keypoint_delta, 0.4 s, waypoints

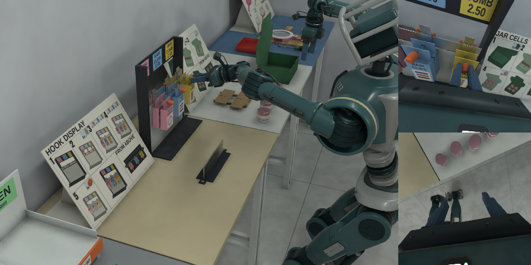R 447 750 1868, -5 100 3, 52 0 85, 79. L -10 833 1798, -88 33 34, 36 0 93, 15. Base. Camera 1056, 0 52 86, 100 -1 0

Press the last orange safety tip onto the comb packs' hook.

R499500500 L493502501496500493502500508
